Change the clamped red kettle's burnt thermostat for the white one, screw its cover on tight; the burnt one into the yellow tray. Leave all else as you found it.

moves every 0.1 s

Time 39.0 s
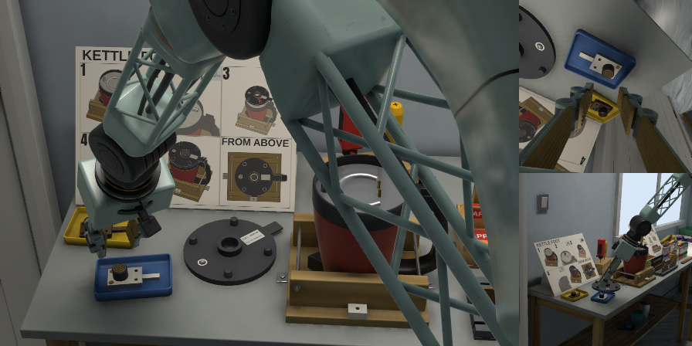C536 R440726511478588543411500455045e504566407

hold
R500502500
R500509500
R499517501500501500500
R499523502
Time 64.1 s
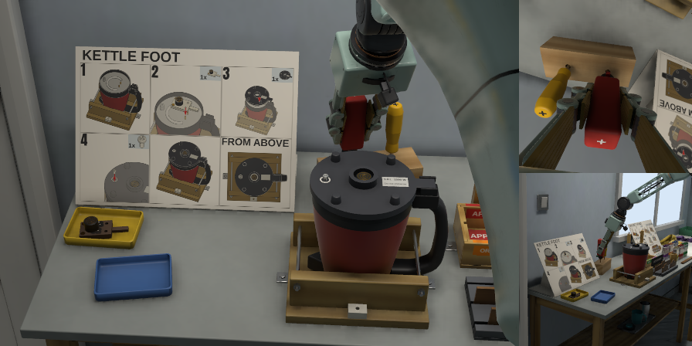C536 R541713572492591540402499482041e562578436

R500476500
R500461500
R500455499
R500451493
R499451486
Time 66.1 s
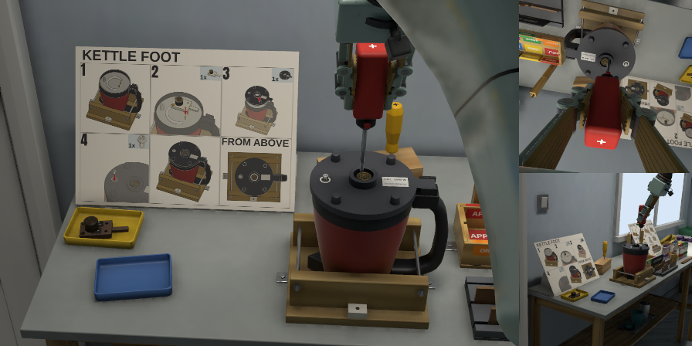C536 R538652501501590543400500503041e561508371

R497506448497505499500
R498521458497504499500
R499536470
R499547484
R500548492
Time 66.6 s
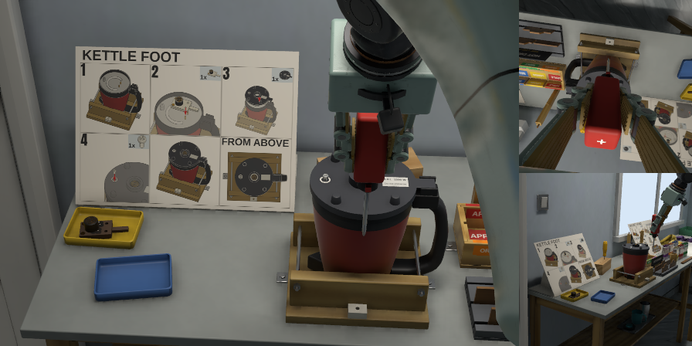C536 R537666481504591542400501508041e558506366

R500544497
R500537498
R499529499
R499522499
R500512498
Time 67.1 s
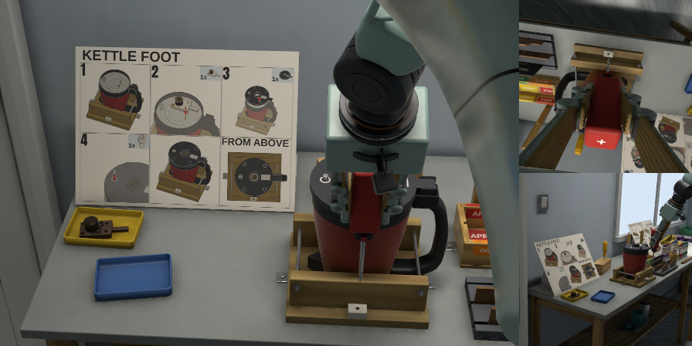C536 R537686481504591541400501508041e554514379

R500502499
hold
hold
R501499505499501501500
R502499509
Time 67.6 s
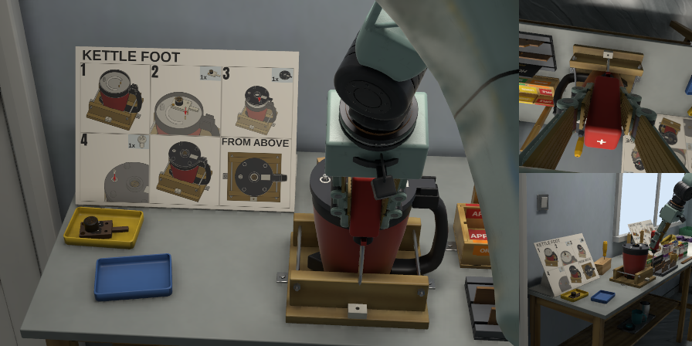C536 R537687481504591541400501509041e554515380

R502500510
R501499508501500501500
R501498505
hold
R500498500
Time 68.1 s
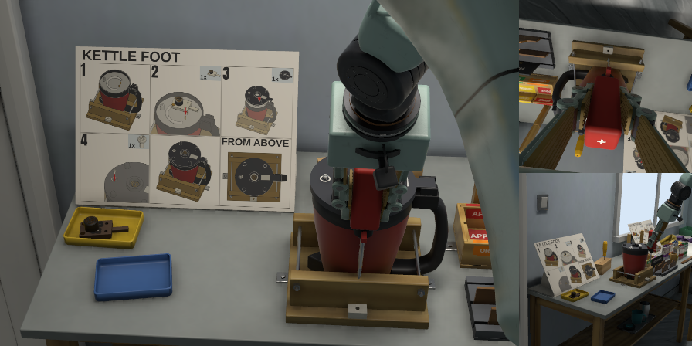C536 R537687485503592540400499509041e555516382

hold
R500498498
R499496492
R499490487
R499474490
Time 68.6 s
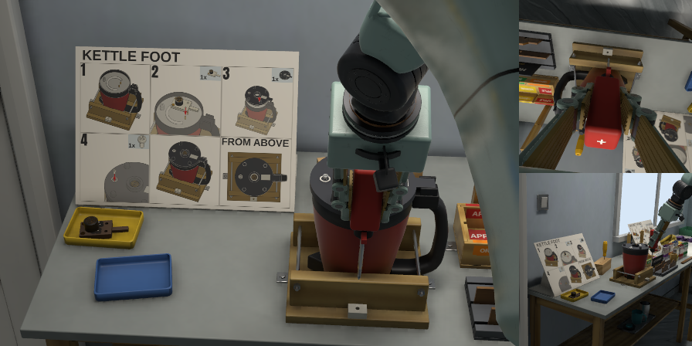C536 R537685482503591541400499509041e555514379

R500460496
R500453499
R498452502
R496453509500499500500
R493457517500498500500
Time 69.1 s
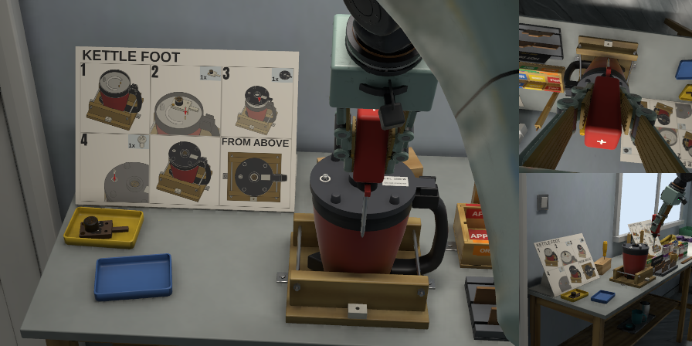C536 R536661482503591540400500508041e559505364

R489468529500494500500
R485478539501489500500
R484485544501487500500
R484490544502488501500
R485498540503490501500
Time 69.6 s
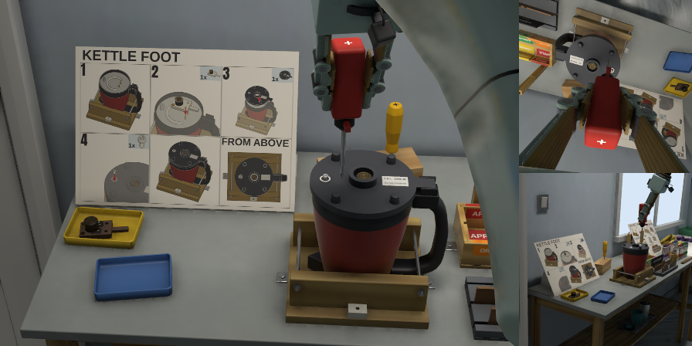C536 R529649502497593538400500490041e559510373

R487507534503492501500
R492513520
R497515507
R500509500
R500503499
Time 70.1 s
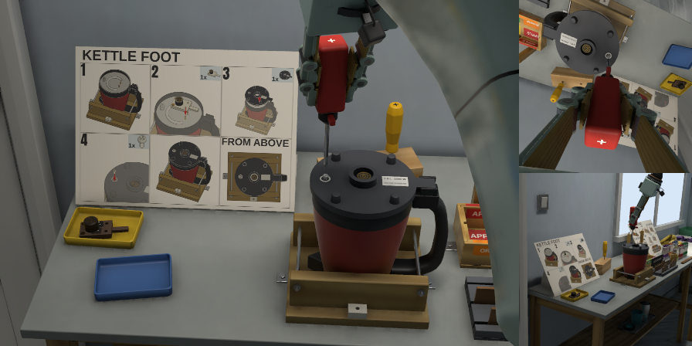C536 R525655512493591540401500483041e557516381

hold
hold
R501503501
R501507501
R500507501
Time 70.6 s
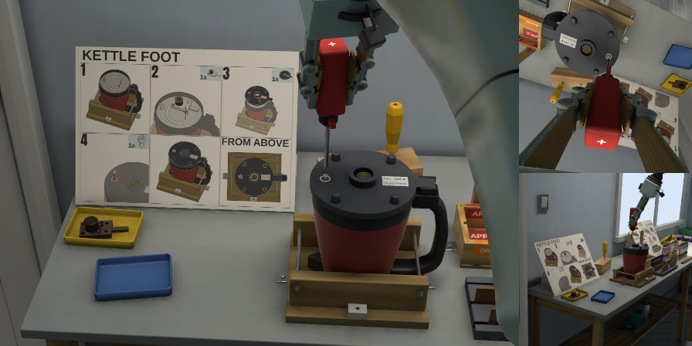C536 R525657512493592539401500483041e557516382

R500505500
hold
hold
hold
hold
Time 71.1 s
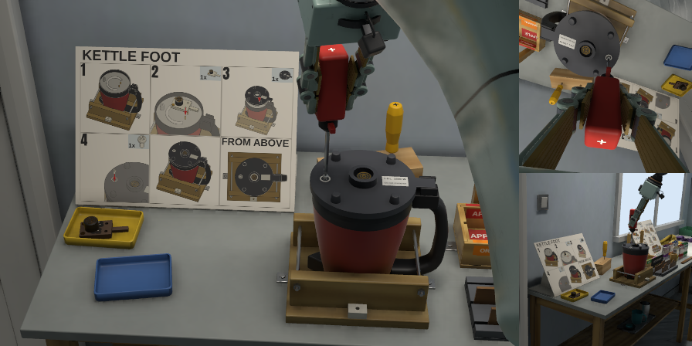C536 R525658512493592540401500483041e557517383

hold
R500502499
R500506500
R500509500
R500512500
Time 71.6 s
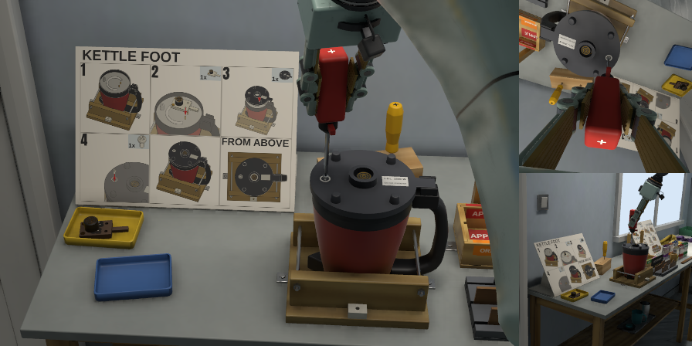C536 R525659512493591540401500483041e557517383

R500513500
hold
R500512500
hold
hold
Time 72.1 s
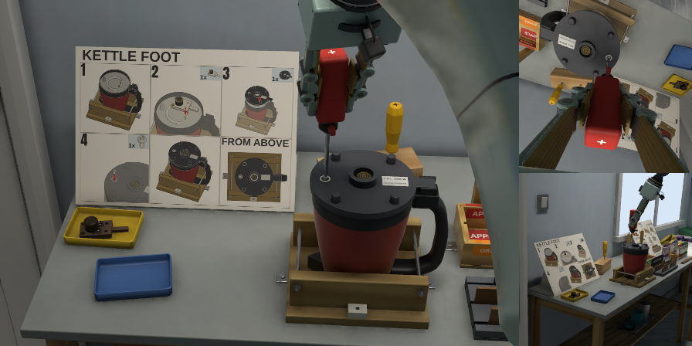C536 R525659512493591541401500483041e557517383

hold
hold
hold
R500512501
hold
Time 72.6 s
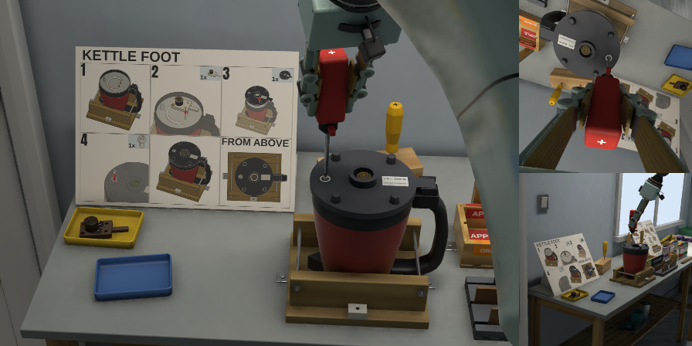C536 R525659512493591540401500483041e557517383

R500512500
hold
hold
hold
R500512500
